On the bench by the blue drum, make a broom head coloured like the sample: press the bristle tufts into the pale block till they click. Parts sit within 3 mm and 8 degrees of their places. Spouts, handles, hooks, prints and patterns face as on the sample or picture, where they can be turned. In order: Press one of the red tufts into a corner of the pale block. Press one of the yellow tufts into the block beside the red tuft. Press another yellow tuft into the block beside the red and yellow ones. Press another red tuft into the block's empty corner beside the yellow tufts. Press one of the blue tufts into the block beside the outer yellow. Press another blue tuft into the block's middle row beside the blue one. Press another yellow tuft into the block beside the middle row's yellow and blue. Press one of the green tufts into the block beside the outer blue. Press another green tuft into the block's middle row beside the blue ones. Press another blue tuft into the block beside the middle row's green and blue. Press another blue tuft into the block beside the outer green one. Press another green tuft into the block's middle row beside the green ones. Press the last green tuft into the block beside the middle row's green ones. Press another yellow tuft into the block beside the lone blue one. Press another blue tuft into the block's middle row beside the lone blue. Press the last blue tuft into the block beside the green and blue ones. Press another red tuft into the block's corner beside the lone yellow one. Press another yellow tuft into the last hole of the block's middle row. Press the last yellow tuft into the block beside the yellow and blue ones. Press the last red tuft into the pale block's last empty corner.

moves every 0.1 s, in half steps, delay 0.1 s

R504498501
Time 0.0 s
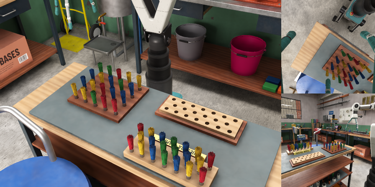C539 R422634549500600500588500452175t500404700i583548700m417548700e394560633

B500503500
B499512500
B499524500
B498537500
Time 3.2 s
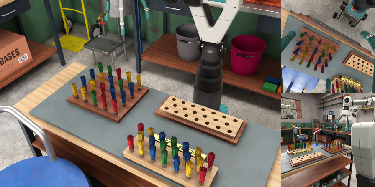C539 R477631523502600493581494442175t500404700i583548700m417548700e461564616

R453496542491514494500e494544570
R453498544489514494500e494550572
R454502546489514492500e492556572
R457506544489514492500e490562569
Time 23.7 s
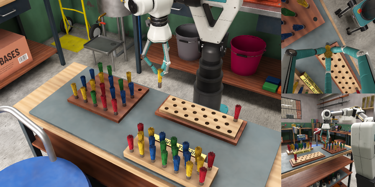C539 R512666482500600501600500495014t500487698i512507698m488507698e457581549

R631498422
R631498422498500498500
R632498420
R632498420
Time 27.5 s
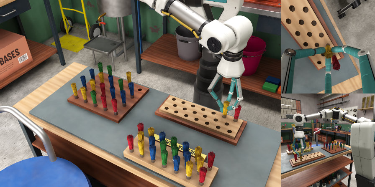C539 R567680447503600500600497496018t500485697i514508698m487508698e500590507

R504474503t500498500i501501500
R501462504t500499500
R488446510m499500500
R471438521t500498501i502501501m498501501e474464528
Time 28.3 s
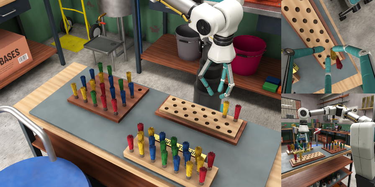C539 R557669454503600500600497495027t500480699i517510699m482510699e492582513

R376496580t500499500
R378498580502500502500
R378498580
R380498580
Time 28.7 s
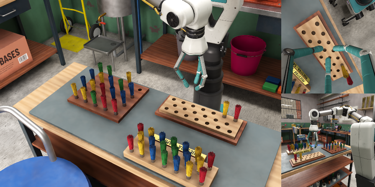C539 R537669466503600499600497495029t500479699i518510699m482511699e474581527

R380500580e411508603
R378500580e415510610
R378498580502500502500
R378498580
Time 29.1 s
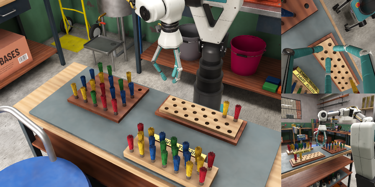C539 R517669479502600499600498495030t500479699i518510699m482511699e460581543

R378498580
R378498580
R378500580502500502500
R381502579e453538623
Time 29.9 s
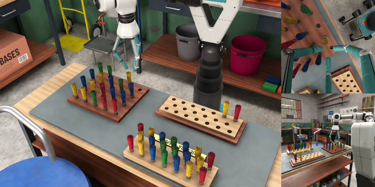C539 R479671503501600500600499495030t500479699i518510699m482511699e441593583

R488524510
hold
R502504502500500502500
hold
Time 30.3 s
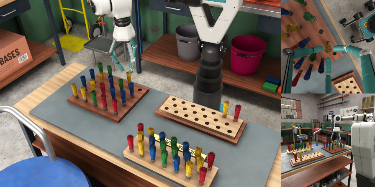C539 R477675504501600500600499495030t500479699i518510699m482511699e440595584

hold
hold
R504510501
R504522501
R504532501
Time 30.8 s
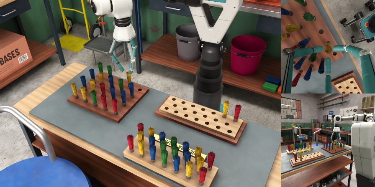C539 R477675504500600500600500495030t500479699i518510699m482511699e440595584

R504532501t500503500i498499500m502499500
R504526501t500505500i496498500m504498500
R504518501t500505500
R502510500t500505500i496498500m504498500
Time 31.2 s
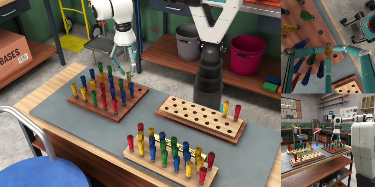C539 R478680504500600500600500495025t500481699i517509699m483510699e440597583

Rt500505500i496498500m503498500
R502498500m503498500
R502494500t500504498i494497498m506497498
R502482500t500512495i484491493m516491493
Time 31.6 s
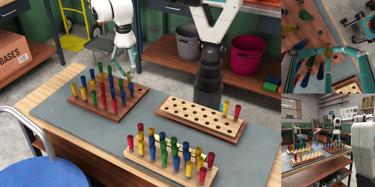C539 R477682504500600500600500495017t500486700i513508700m487508700e439597583

R504468501t500519492i475485488m525485488
R506442499t500520492i474485488m526485488
R516422493m526485488e510470500
R542420472t500518493i474486488e518456469
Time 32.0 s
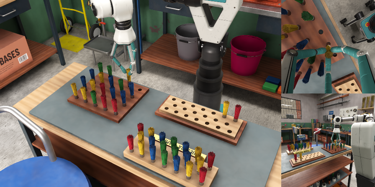C539 R478676504500600500600500495014t500488698i512507699m488508699e440596584

R573430451m526484488e527450434
R599454432e535450405
R611474420e542456390
R618488417500500498500e550464381
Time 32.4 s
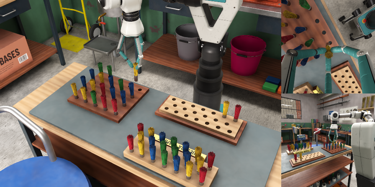C539 R490666495500600500600500496014t500489698i512507699m488508699e445586571

R620496416e554472382
R620498416i473487488e560478383
R620498416e565482386
R620498418498500498500e571488390
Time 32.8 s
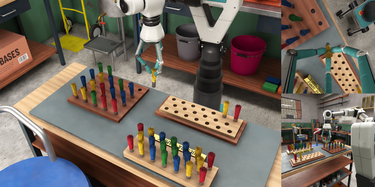C539 R506666483500600501600500495014t500489698i512507699m488508699e453582556

R620500418e576490395
R620498418e579498397
R620498416e587498401
R622498416498500498500
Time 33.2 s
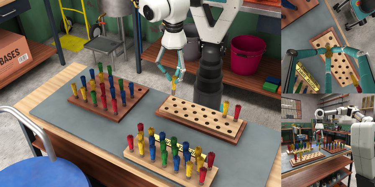C539 R527666468501600501600499495014t500489698i512507699m488508699e468580534

R620498416
R622498418
R620500418t500517494i473488488m527485487
R620502418
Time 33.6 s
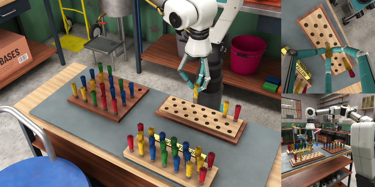C539 R545666454502600501600498495014t500489698i512507699m488508699e484581519

R618506419
R606518427
R590530438
R563538457
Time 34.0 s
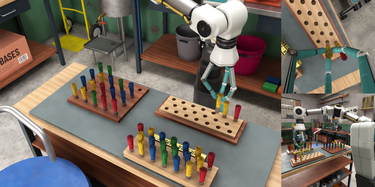C539 R562668442502600501600498495014t500489698i512507699m488508699e501586508

R540536473
R521526488
hold
R504504501498500498500
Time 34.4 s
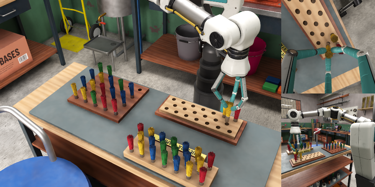C539 R567673438502600500600498495014t500489698i512507699m488508699e506589505

hold
hold
hold
R502498500
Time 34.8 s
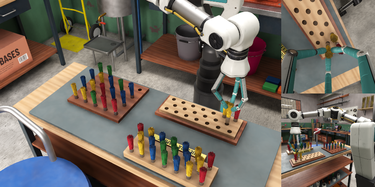C539 R567673438503600500600497495014t500489698i512507699m488508699e505589505

Rt500516494i472488487m528485486
R502500500
R502506500
R502512500
R502518502m528486487
R502522502
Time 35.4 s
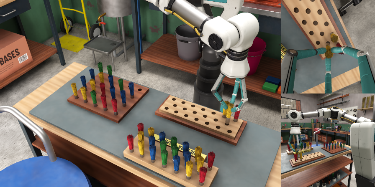C539 R567674438503600500600497495014t500488698i512507698m488508698e505590505

R504524503
R504526501
R504526501
R502526500
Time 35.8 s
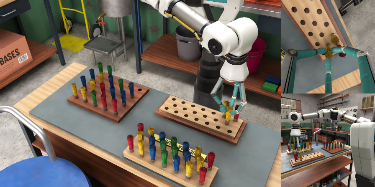C539 R567679438503600500600497495014t500489698i512507698m488508699e505592504

R502524500
R502526502
hold
Rt500519493i475485489m525485489
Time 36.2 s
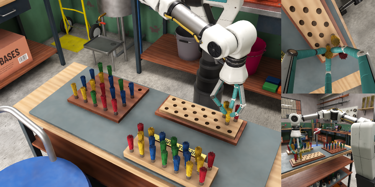C539 R567680438503600499600496495013t500489698i512507698m488508698e505593504

hold
hold
R502510498t500509497i487493495m513492495
R504502499t500499500i499500500m500500501
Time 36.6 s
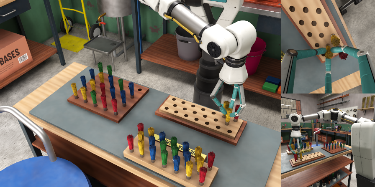C539 R567680438504600499600496495013t500489697i512507698m488507698e505593504

R504500501i501501500m499500500
R504498501t500499500i501501500m499501500
R504494501t500499500i501501500m499501500
R504486501t500498500i501501500m498502500
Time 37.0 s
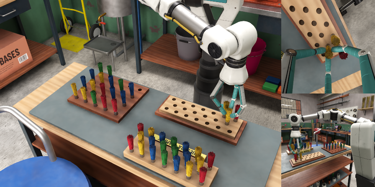C539 R567680438503600500600497495018t500486698i514508698m486508698e505593504

R504474503t500498500i501501500
R500462502m499501500
R487446506500500502500
R466438510
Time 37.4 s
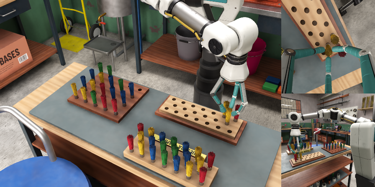C539 R566675438503600500600497495022t500484698i516509698m485510698e505590505

R431448517t500499500m499500500
R399466525t500497501i502501501m498500501
R374484528t500496501m498501501
R363494532t500496501m498501501e402490552
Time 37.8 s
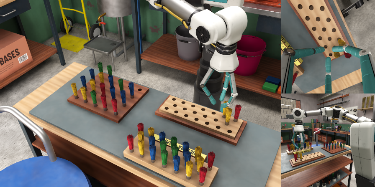C539 R553669441502600500600498495026t500481699i517510699m483510699e494586511

R359498532502500502500i501501501
R359498533
R359498533i501501500
R359498532
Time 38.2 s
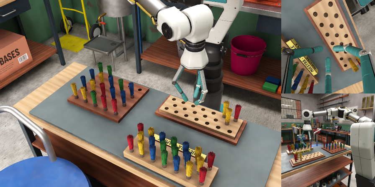C539 R530669446502600500600498495029t500479699i518511700m482511699e479585520

R361498532
R361498532
R361498534
R361498534500500502500
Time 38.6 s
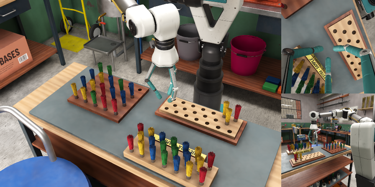C539 R508669451502600500600498495029t500479699i518511699m482511699e466587531

R359498533
R359498532e445514563
R361498532502500502500
R363500532
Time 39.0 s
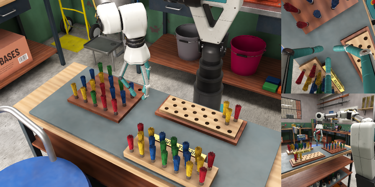C539 R488669456502600500600498495029t500479699i518511699m482511699e459589539

R376508529
R395520524
R429528517500500502500
R461532511499500504500
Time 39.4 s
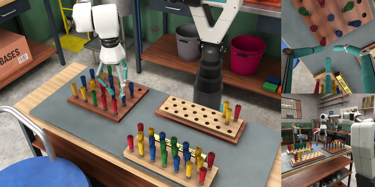C539 R469671460501600500600499496029t500479699i518511699m482511699e452591547

R485524505
hold
hold
hold
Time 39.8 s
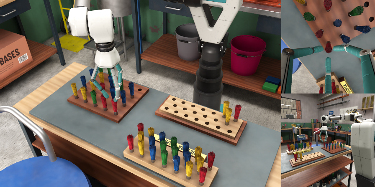C539 R465675461500600500600500495029t500479699i518511699m482511699e450594549

hold
hold
R504510501
R504522503
R504532503
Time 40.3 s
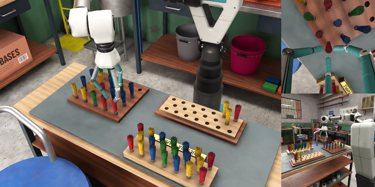C539 R465676461500600500600500495029t500479699i518511699m482511699e450594549

R504532503t500501500i498499500m502498500
R504526501t500507500i496498500m504497500
R502518500t500504500
Rt500504500i496498500m504498500
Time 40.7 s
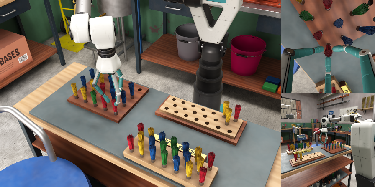C539 R465681461500600500600500496021t500484699i515509699m485508699e450596548

Rt500504500i496498500m504498500
Ri496498500
R504494501t500503499i495496498m506497498
R504482501t500510496i484490493m516490493
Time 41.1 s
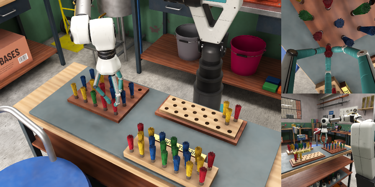C539 R465681461500600500600500495017t500486699i513508700m487508700e450596548

R504464501t500518492i475485488m526485487
R508438500t500520492i474486488m526485487e510472500
R521418496
R556418484t500518493
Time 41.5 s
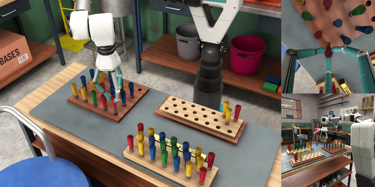C539 R465676461500600500600500495014t500488698i512507699m489507699e450595549

R595434474i474485488
R625458463500500498500
R643478459
R649488456
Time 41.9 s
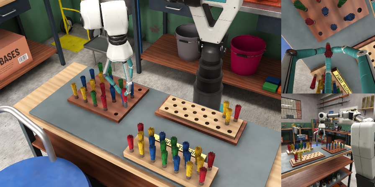C539 R482666456500600500600500495014t500488698i512507699m489507699e457588542

R651496456500500498500
R651496456e570490424
R649498458
R649498456
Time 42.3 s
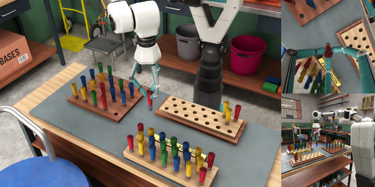C539 R502666449501600500600499495014t500488698i512507699m489507699e465587532

R651498456498500498500
R651500456
R651498456
R649498458
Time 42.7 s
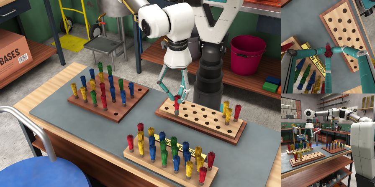C539 R528666441501600500600499495014t500488698i512507699m489507699e482586518

R651498458500500498500t500517494i473486488m525484488
R649502458
R647506457498500498500
R634518461
